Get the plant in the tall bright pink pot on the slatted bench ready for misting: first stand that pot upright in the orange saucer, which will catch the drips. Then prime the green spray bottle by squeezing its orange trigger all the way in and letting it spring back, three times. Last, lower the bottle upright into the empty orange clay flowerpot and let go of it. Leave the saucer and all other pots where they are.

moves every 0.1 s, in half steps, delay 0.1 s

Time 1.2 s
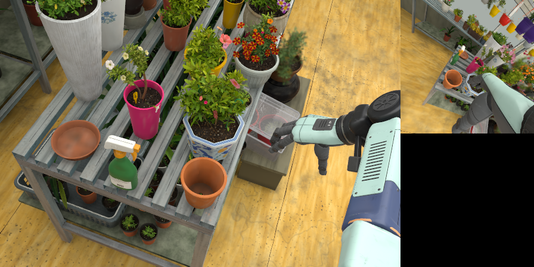C554 R569677367500600500412500547096t515488623i521606624m504606625r487607622l472604602e554617272

hold
Rt500499499i500502499
Rt500492497i500509496m500505498r500503499
Rt498485492i500516491m500513492r500510495l499505497
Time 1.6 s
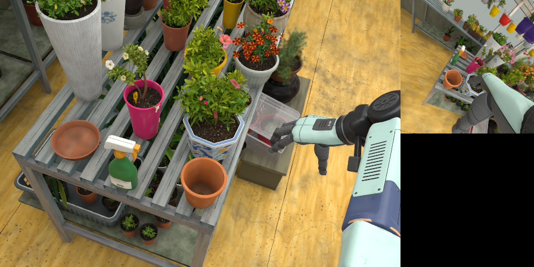C554 R569677367500600500412500547096t515488623i521606624m504606625r487607622l472604602e554617272

Rt499480487i500522484m500519487r500514491l499511492
Rt500483487i500518487m500518486r500520485l498518484
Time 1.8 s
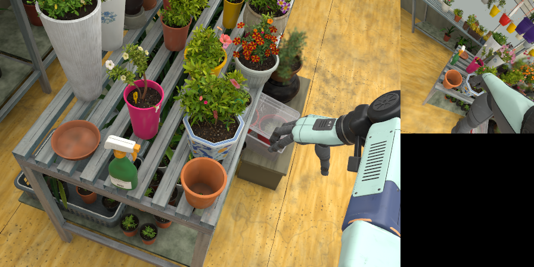C554 R569677367500600500412500547096t515481620i521611622m504611623r487610620l472605602e554617272

Rt499490490i500512489m500513489l499514487
Rt501495494i500505494r500510491
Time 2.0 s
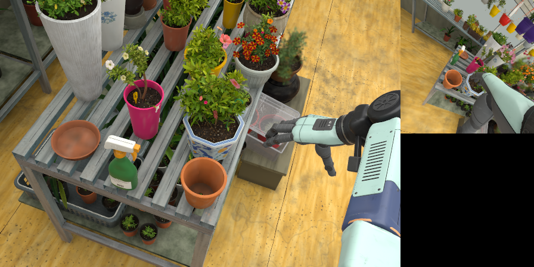C554 R569677367500600500412500547096t514468612i521625613m504624614r487621613l471615595e554617272

Rm500503498l499504495
Rt501499499i500500499l499503496
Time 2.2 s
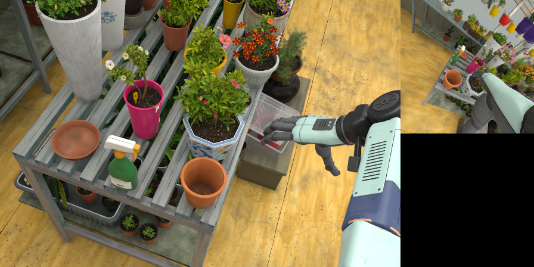C554 R569677367500600500412500547096t514464607i521630608m504630608r487629606l470622587e554617272

R491502502502500499500
R481506506506500498500
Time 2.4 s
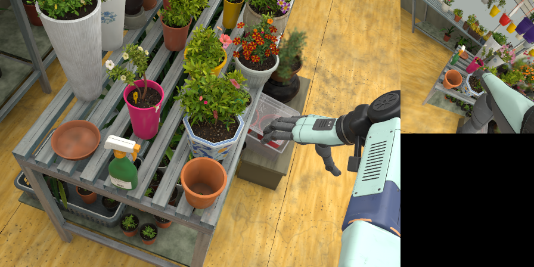C554 R569677367500600500412500547096t515464606i521630607m504631608r487630604l470623586e554617272

R455516512512500495500
R428526520519498492500
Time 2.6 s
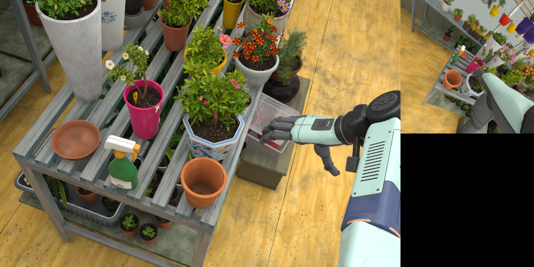C554 R568678367501600502412500547096t515464606i521630607m504631608r487631604l470623586e553617270

R399536526525498489500
R380542532529498488500
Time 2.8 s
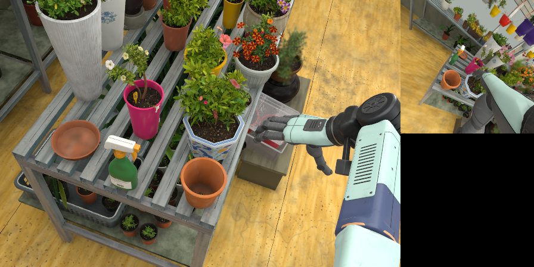C554 R562680369503600507412500547096t515464606i521630607m504631608r487631604l470623586e550616268

R371544534534498487500
R367546535535498486500
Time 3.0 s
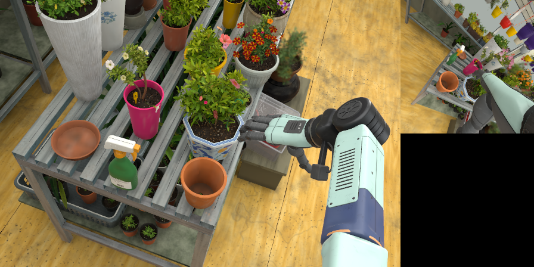C554 R552683372507599515411499546096t515464606i521630607m504631608r487631604l470623586e548615265

R367544538535498486500
R365544539534498484500
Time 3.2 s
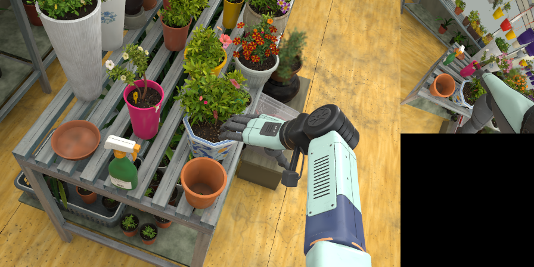C554 R544686375509597522411498546096t515464606i521630607m504631608r487631604l470623586e547615263

R365540542533500483500
R362538545531500481500
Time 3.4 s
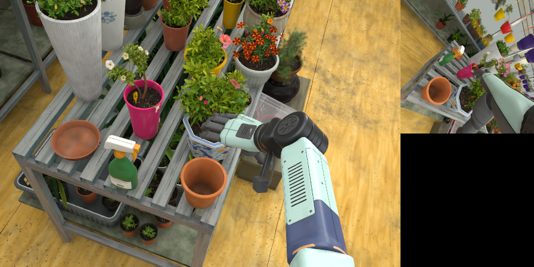C554 R531690379514593533411498545096t515464606i521630607m504631608r487631604l470623586e544615262

R363534546530502480500
R363530549530504477500
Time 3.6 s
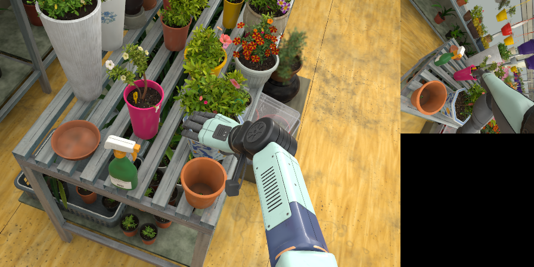C554 R523692382518590539411499545096t515464606i521630607m504631608r487631604l470623586e544615262

R364524553529504475500
R364520556526506475500e444514558
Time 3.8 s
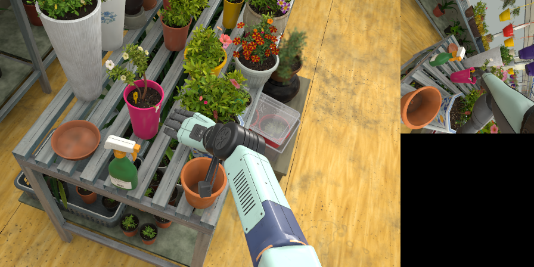C554 R510695387526585547411502546096t515464606i521630607m504631608r487631604l470623586e540616267

R364514559525506474500e421520562
R363510562523508472500e400528562
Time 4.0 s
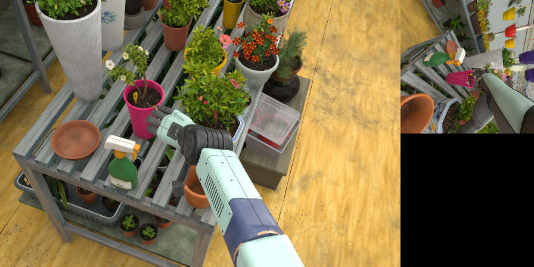C554 R503697391531580551412504548096t515464606i521630607m504631608r487631604l470623586e538616269

R364508569524510469500e371538558
R365508573522514468500e350552555
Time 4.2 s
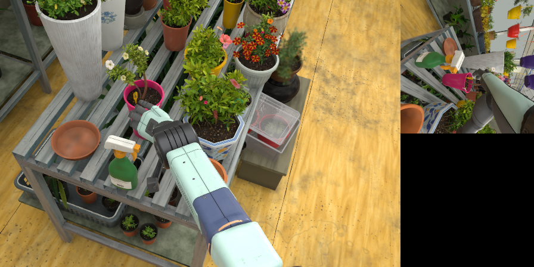C554 R492698395538575554414508550096t515464606i521630607m504631608r487631604l470623586e531618274

R372512581524518466500
R380520587527522467500
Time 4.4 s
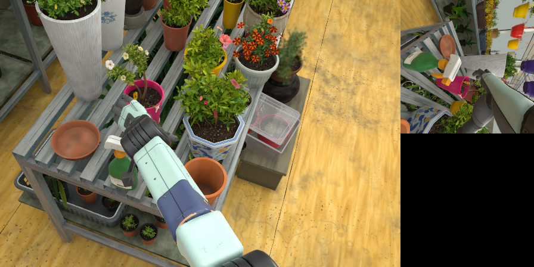C554 R482698401546568557416512553096t515464606i521630607m504631608r487631604l470623586e520621279

R394532591528524468500
R411544592531524471500
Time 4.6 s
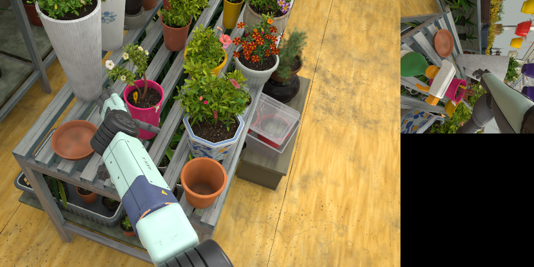C554 R472699408555560558420516558096t515464606i521630607m504631608r487631604l470623586e507628284

R430558594532526476500
R452568594531526481500
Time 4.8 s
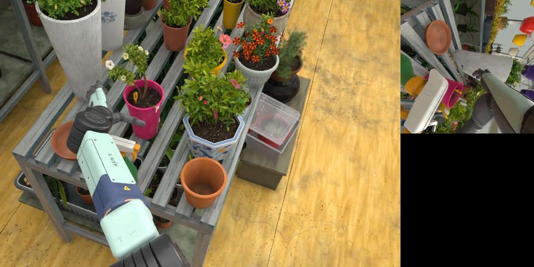C554 R463703417565549558427517566096t515464606i521630607m504631608r487631604l470623586e489642291

R469576590532524485500
R487576583531522490500
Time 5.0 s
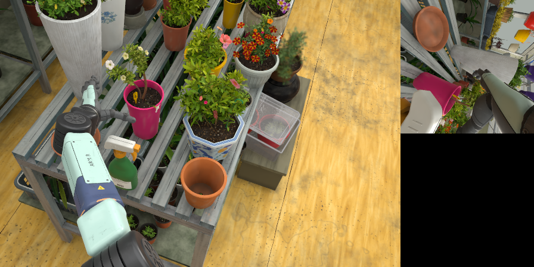C554 R460707423570542557432516571096t515464606i521630607m504631608r487631604l470623586e484648293

R495568568525518492500
R500552550519514494500
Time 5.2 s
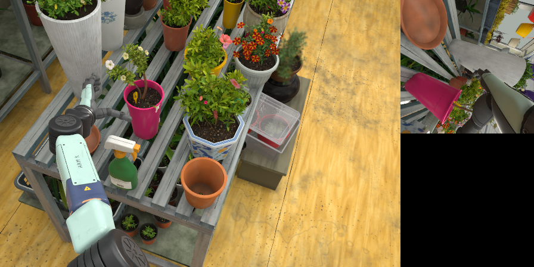C554 R458714431576534556438511578096t515464606i521630607m504631608r487631604l470623586e475665300

R503534531513510497500
R504518517
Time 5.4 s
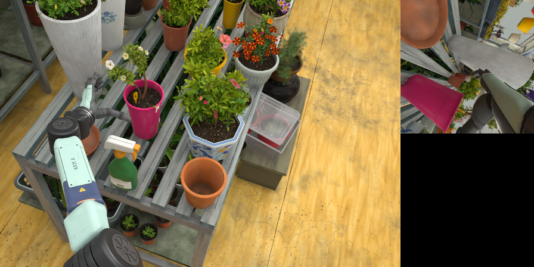C554 R458717434578531554441508580096t515464606i521630607m504631608r487631604l470623586e474669302

hold
hold
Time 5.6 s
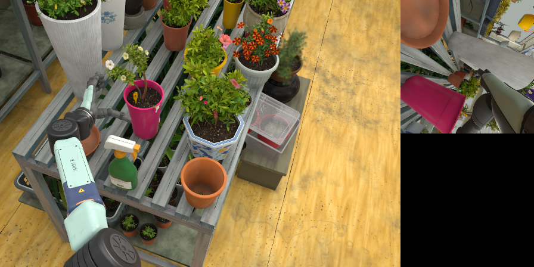C554 R458719436579529553443506582096t515464606i521630607m504631608r487631604l470623586e473672303

hold
hold
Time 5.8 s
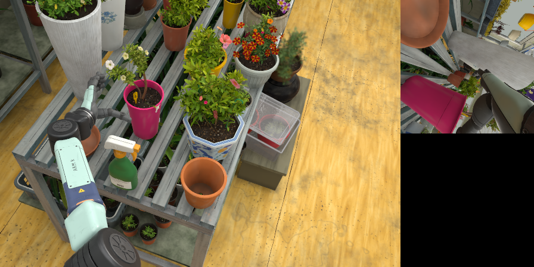C554 R459719436580529553443506582096t515464606i521630607m504631608r487631604l470623586e473673303

R505508503500502497500
R515516505503506495500
R529532512504512489500
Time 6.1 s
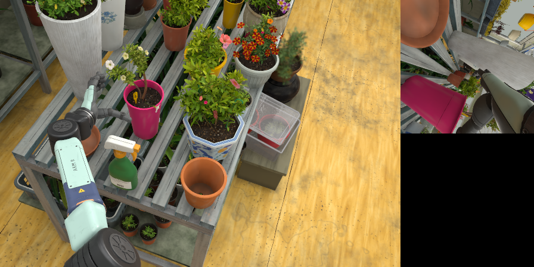C554 R459719436580528553443506582096t515464606i521630607m504631608r487631604l470623586e473673304

R543546516508516485500
R554558523509520479500
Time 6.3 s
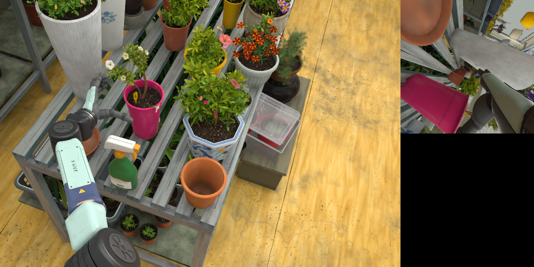C554 R461722437582525551446507584096t515464606i521630607m504631608r487631604l470623586e472678306

R558562524510522478500t500504504i500494505m500493505r500494505l502495506
R559560526510522478500t500512510i500488510m500487510r500488510
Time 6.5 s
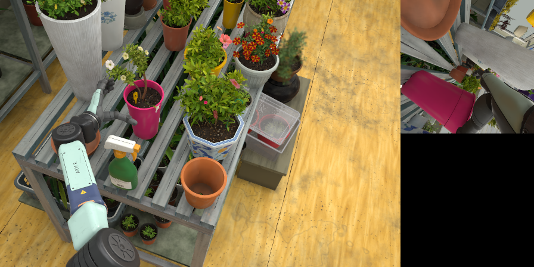C554 R465725438585521548450507586096t515464606i521630607m504631608r487631604l470623586e472681307

R552554524510520481500m500488510l502495506
R541542520508516485500t500510507i500495504m500495504r500494505l501495505
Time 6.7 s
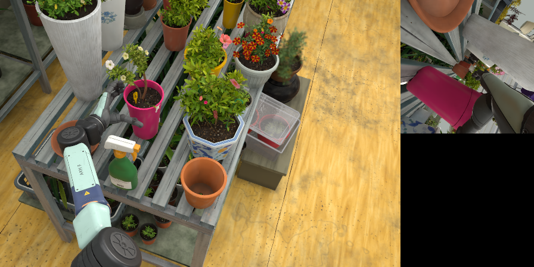C554 R470730440589514543456507590096t515467610i521625611m504625613r487626609l471619591e473689310

R529528515505512488500t500504503r500496503
R518516508t500500499i500496502m500498500
